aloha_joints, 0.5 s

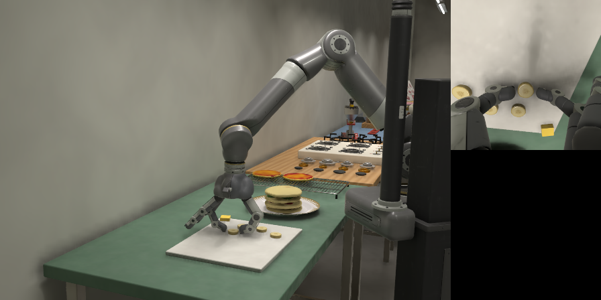R joints -51 33 34 107 -40 54 30, 166 518 19, 1 1 -100, 57 82 2, 37, tips 0 -31 157, 30 125 157, 0 29 160, -30 124 157. Torso joints 666. Base. Camera -1219 970 510, 94 -29 -17, -29 -96 1
[-0.897, 0.583, 0.597, 1.866, -0.700, 0.949, 0.515, 0.24, 0.000, -0.031, 0.157, 0.030, 0.125, 0.157, 0.000, 0.029, 0.160, -0.030, 0.124, 0.157, 0.666, 0.000, 0.000, 0.000]

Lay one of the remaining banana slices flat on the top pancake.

[-0.897, 0.584, 0.596, 1.865, -0.701, 0.948, 0.516, 0.18, 0.000, -0.026, 0.157, 0.030, 0.123, 0.158, 0.000, 0.025, 0.160, -0.030, 0.124, 0.158, 0.666, 0.000, 0.000, 0.000]
